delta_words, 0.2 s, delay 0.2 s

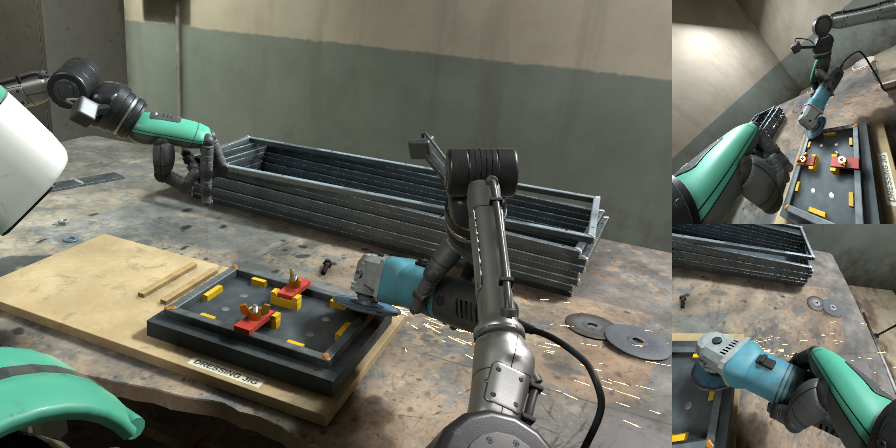R 149 371 713, -42 91 7, 75 30 59, 36, tips 19 22 124, 19 78 125, 3 70 125, -12 66 121, -28 79 109. L -159 285 832, 34 94 5, -92 34 -18, 0, tips 21 -44 80, 18 -45 124, 6 -44 74, -10 -40 66, -23 -38 60. Base. Camera 500, 2 35 94, 100 -7 0

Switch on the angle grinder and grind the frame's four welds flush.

R left 4 up 5 near 4 tipnear 1 close 15t502542481i502471492m502487495r501494498l501500500 L left 1 up 1 near 1 tipaway 0t500500500i499498500m500500500r500500500l500500500 B500500500
